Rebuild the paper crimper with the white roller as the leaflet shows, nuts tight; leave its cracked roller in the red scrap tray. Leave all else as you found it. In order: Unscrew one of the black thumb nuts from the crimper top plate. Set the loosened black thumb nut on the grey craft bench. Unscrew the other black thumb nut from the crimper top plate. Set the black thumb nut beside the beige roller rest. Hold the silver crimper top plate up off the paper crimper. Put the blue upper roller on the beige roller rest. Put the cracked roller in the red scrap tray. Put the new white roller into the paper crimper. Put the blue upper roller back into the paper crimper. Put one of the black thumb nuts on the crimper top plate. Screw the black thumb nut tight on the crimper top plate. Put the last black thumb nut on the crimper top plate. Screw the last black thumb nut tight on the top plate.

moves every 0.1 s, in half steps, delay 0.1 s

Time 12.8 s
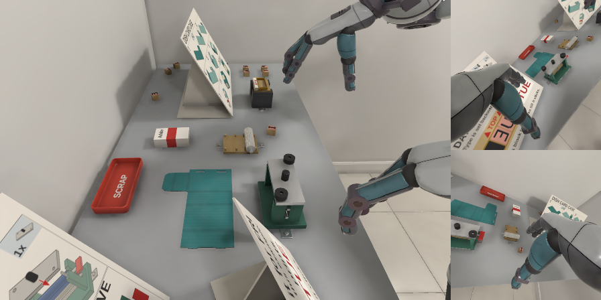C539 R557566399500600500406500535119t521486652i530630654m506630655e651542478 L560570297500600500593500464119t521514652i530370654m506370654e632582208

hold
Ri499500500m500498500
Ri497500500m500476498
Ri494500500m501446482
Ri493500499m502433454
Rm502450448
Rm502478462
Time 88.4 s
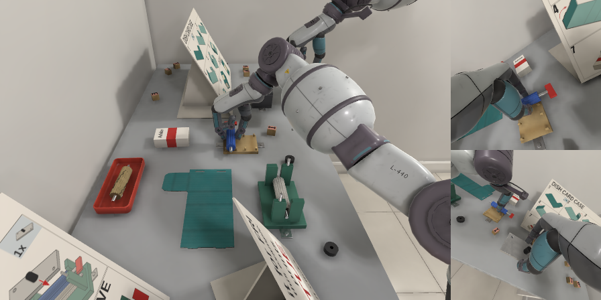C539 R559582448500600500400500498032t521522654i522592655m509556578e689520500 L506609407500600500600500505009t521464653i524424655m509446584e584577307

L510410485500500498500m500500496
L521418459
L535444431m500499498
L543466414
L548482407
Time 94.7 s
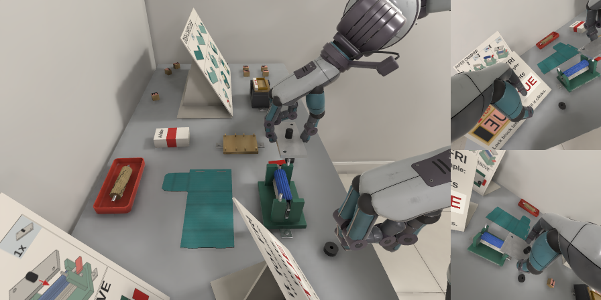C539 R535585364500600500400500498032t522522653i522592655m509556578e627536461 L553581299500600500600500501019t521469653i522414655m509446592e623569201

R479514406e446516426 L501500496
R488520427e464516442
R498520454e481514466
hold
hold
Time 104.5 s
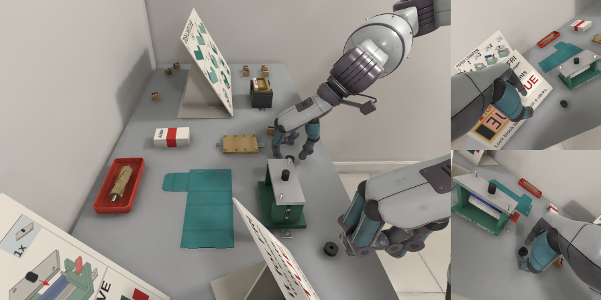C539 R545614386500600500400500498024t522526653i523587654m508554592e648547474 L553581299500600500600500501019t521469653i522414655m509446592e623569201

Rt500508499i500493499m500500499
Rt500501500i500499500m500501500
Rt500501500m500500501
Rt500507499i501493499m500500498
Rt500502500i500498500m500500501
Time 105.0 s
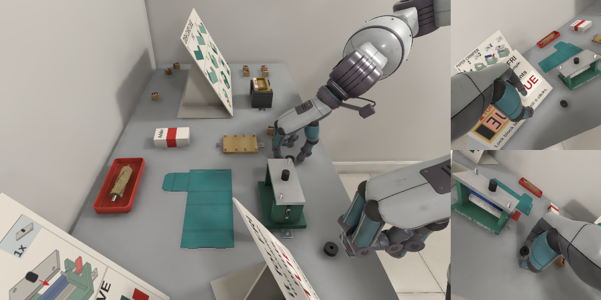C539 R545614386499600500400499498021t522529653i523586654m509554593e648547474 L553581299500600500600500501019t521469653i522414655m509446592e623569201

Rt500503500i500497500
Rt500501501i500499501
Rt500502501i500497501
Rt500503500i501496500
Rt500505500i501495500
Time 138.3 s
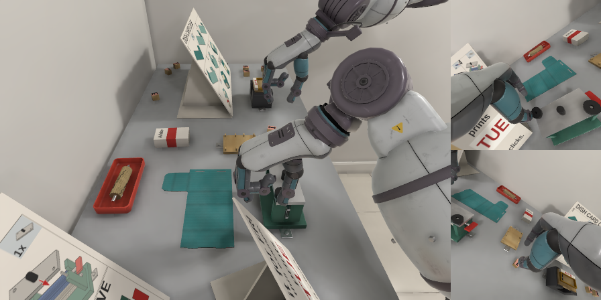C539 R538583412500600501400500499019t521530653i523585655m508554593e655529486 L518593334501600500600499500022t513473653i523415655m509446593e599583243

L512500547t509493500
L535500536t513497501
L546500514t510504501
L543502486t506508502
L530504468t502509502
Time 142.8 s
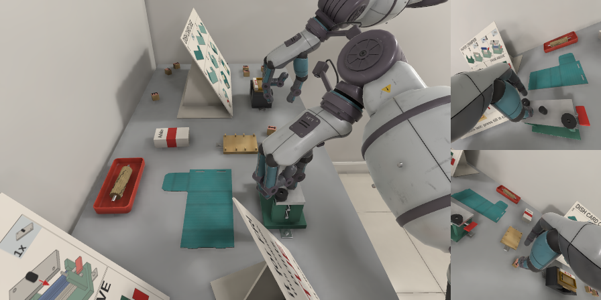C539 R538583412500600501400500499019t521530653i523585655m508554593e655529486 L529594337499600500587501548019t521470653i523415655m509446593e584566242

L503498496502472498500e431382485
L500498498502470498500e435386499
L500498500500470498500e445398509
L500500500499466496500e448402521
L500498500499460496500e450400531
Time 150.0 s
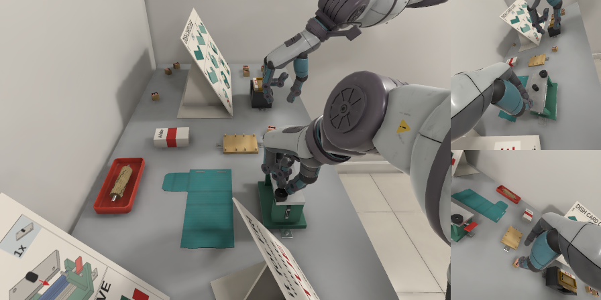C539 R539583412499600501400499499019t521530653i523585655m508554593e655529486 L531593337500600501557501418000t529451651i525432652m509445579e579504211

hold
Lm500499499
L500500500500500500500
hold
hold
hold
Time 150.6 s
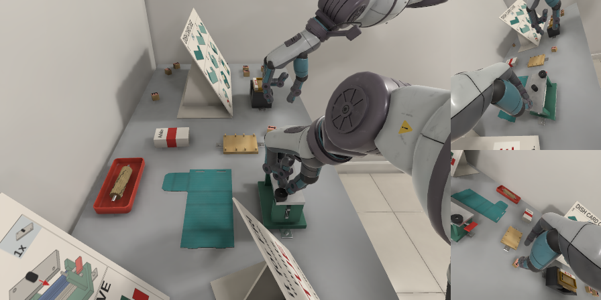C539 R539583412500600501400500499019t521530653i523585655m508554593e655529486 L531593338500600502557501418000t527451651i525432652m509444579e579504210

hold
Lt497488495i502510496m500501501
Lt495499499i500500499m500500502
Lt494513502i498488502m500501507
Lt494519503i497483503m500501508
Lt494520503
Lt497513501i499492501m500500503
Lt499504500m500500503
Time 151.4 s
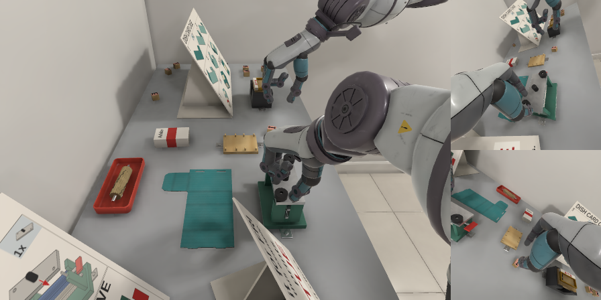C539 R538583412500600501400500499019t521530653i523585655m508554593e655529486 L531593338500600501557501418020t521470653i523415655m509445587e579504210

Lt500499500
L498502498t501498500m500500503
L491504493498498500500m500500503
L491506491498484498500e502516500
L493504495498458498500m500500502e502534500
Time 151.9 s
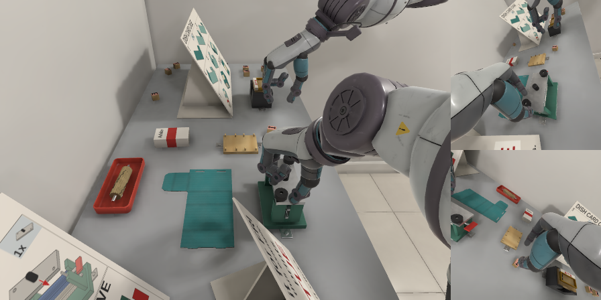C539 R538583412500600501400500499019t521530653i523585655m508554593e655529486 L530593337501600501560500420019t521469653i523414655m509445591e579505210

L499502496498434500500
L500500500498418502500
L500496502500406502500
L500500502500398500500e460530564
L500500502498390500500
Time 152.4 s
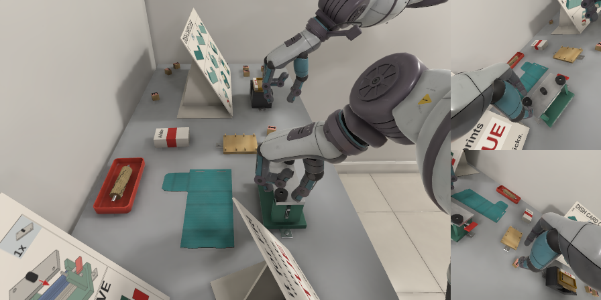C539 R539583412500600501400500499019t521530653i523585655m508554593e655529486 L530594336502600502598499478019t521469653i523414655m509445592e575514217

L500500502496388501500e441524605
L502502502494386501500e442524613
L500500500494402501500
L498500502494442501500e472514564
L498504500
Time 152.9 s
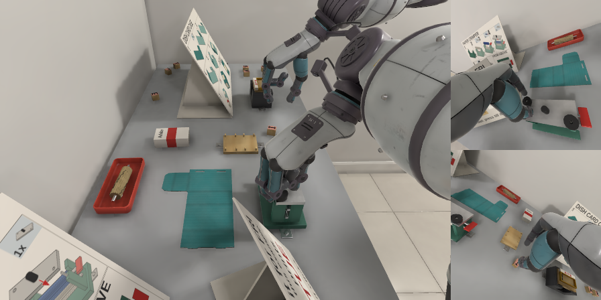C539 R538584412500600501400500499019t521530653i523585655m508554593e655529486 L530594336501600502582499557019t521469653i523414655m509445592e564520238

hold
L500500498498500500500
hold
hold
Lt500499500
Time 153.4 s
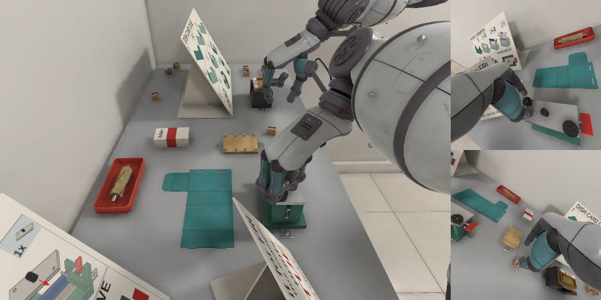C539 R539583412500600501400500499019t521530653i523585655m508554593e655529486 L529594336500600500581500558019t521469653i523414655m509445592e564519239

Lt500495500i500504500
hold
Lt500495500i500504500
Lt500496500i501504500
Lt500496500i501504500
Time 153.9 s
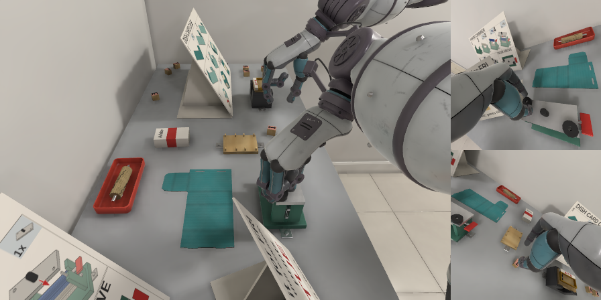C539 R538583412500600501400500499019t521530653i523585655m508554593e655529486 L529594336500600500581500558012t522464653i523419655m509445592e564519239

Lt500501500i501504500
Li500504500
Lt500493498i500505498
Lt501484496i501513496m500500496
Lt502478494i503518494
Lt502480494
L500500500m500500496
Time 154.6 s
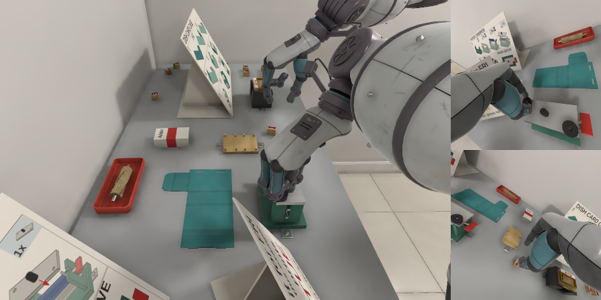C539 R539583412500600501400500499019t521530653i523585655m508554593e655529486 L529594336500600500582500558007t521461653i524423654m509445589e564519239

Li503518494m500500496
Lm500500496
Lm500500496
L500500500500506500500
L500500500500520500500m500500496
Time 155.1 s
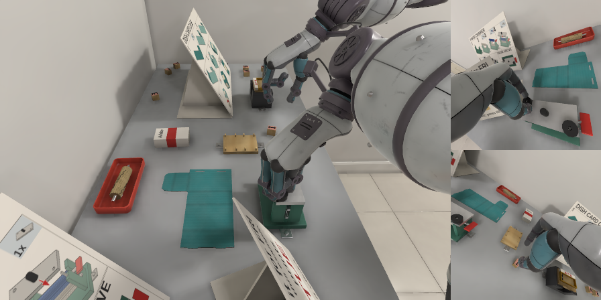C539 R539583412500600501400500499019t521530653i523585655m508554593e655529486 L529594336500600500582500558007t521461653i524422654m509445583e564519239

L500500500500534500500
L500500500500540500500m500499497e513482464
L500500500502542500500
L500500502502542500500t500479493i504521493
L500502500502542500500m500500499
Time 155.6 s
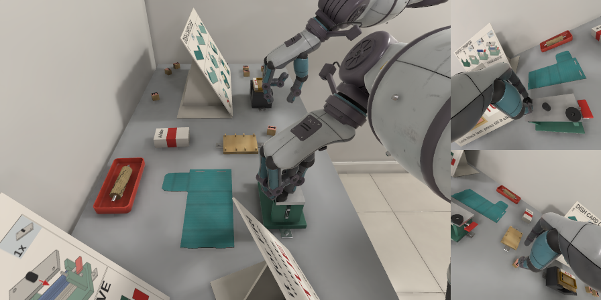C539 R538583412499600501400499499019t521530653i523585655m508554593e655529486 L529594336501600500595500531007t524461653i523422654m509444579e567516231

L500502502502542502500t498479493e519486461
L500502502502542502500
L500502502502542500500
L500500500500494500500
hold
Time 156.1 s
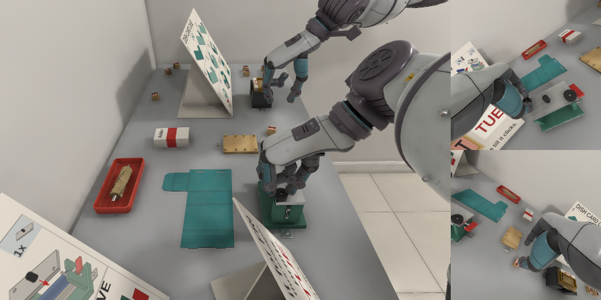C539 R539583412500600501400500499019t521530653i523585655m508554593e656529486 L529594337500600500600500497005t524459653i525424654m509444578e570514224

L499502496
Lt500483495
Lt501489497i501511496m500500501
L501510492498500498500
L501512494498512498500t501488496i501513495e505492489
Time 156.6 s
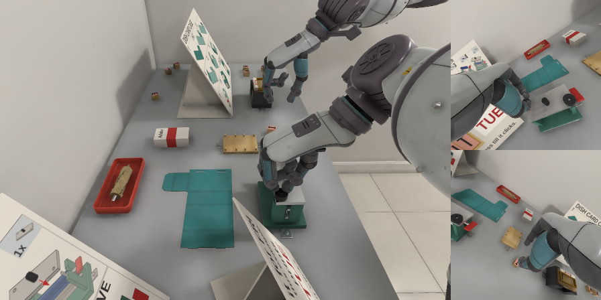C539 R539583412500600501400500499019t521530653i523585655m508554593e655529486 L529593337500600501600500509000t523452651i526429653m509444579e570515226

L499512494498526498500
L499512494500534498500t501486495i502515494
L499512492500536498500
L499512494500538498500
L499512494500538498500
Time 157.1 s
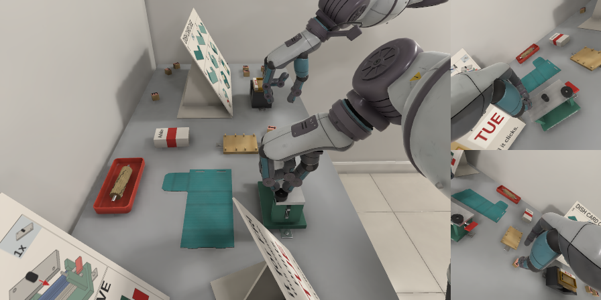C539 R539583412499600501400499499019t521530653i523585655m508554593e655529486 L530593337501600500599499484000t526452651i526429653m509444579e573512219

L499512494500538500500e517488474
L499512494500538500500
L499512494500538498500
L497512494500536498500
L497512494500536498500
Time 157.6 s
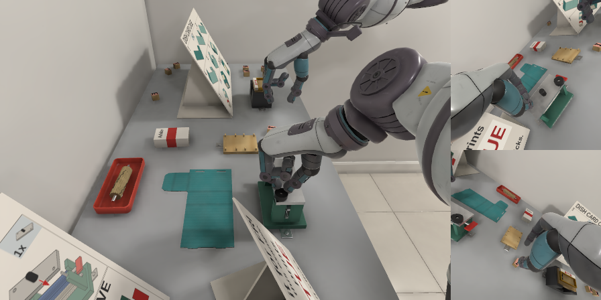C539 R539583412499600501400499499019t521530653i523585655m508554593e655529486 L530593337501600500588499453000t528452651i526430653m509444579e577509214

L497512494500538500500
L497512494500538498500e508486487
L495510495500538498500e507484489
L493510493500536498500e505484491
L493510493500534500500e502488498
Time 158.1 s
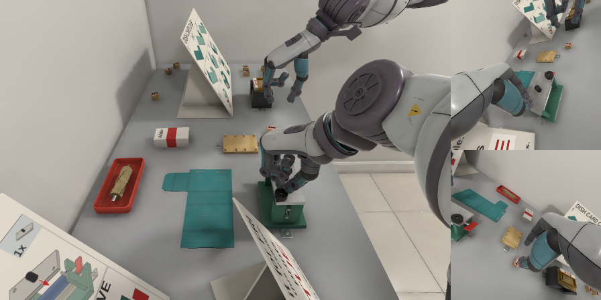C539 R539583412499600501400499499019t521530653i523585655m508554593e656529486 L530593338501600499568499427000t529450651i526432652m509444579e578506211

L491510491500522500500
hold
hold
hold
L498502498500500500500
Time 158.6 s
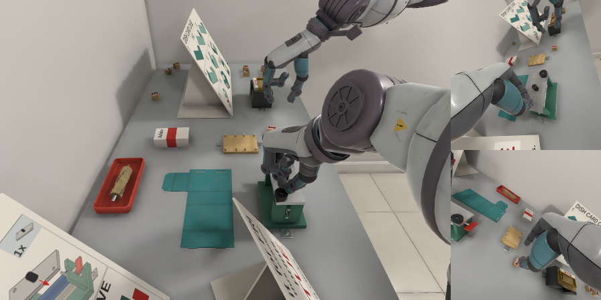C539 R539583412499600501400499499019t521530653i523585655m508554593e655529486 L531593338501600500558499419000t530450650i527433652m509444579e578505211

hold
L496502499m500500499
Li501510496
L500500500500500500500
hold
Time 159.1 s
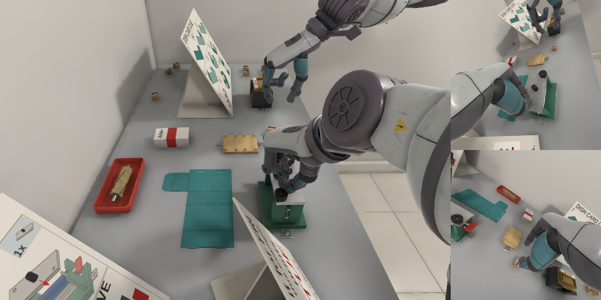C539 R539583412499600501400499499019t521530653i523585655m508554593e655529486 L531593338501600500558500418000t528449650i526434651m509444578e578505211

Lt496487495i501512496
Lt496488495i501511496
hold
L500500500500500500500
hold
Lt497489494
Li502510495
Lt497491495i502508496m500500501
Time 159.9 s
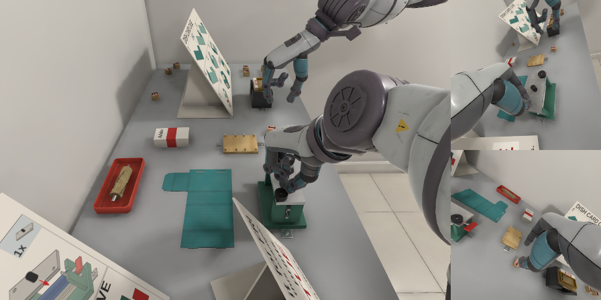C539 R538583412500600501400500499019t521530653i523585655m508554593e655529486 L531593338501600501557500418000t527449650i525434651m509444578e578505211

Lt496502499i500497500m500499504
Lt495517502i498483504m500503508
Lt495524503i497477504m499501512
Lt495523503i497481503
Lt498511502i498492501m500499506
Lt499502501
